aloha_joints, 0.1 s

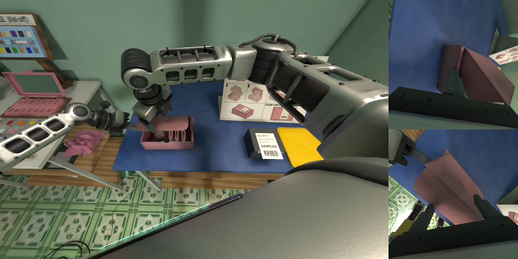R joints 80 15 -87 100 69 -95 43, 424 -11 960, 19 -7 -98, 64 -75 18, 93. L joints 58 39 -77 79 106 -52 8, 494 92 854, 5 -68 -73, -25 -72 65, 0. Torso joints 450. Base. Head -19 55. Camera 107 -24 1312, 54 -19 -82, -33 -95 0
[1.009, 0.688, -1.352, 1.380, 1.851, -0.903, 0.147, 0.00, 1.399, 0.268, -1.512, 1.752, 1.210, -1.663, 0.750, 0.84, 0.450, 0.000, 0.000, 0.000, -0.333, 0.960]

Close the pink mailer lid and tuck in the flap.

[1.005, 0.681, -1.358, 1.370, 1.843, -0.900, 0.147, 0.00, 1.360, 0.259, -1.561, 1.774, 1.131, -1.637, 0.795, 0.82, 0.449, 0.000, 0.000, 0.000, -0.332, 0.959]
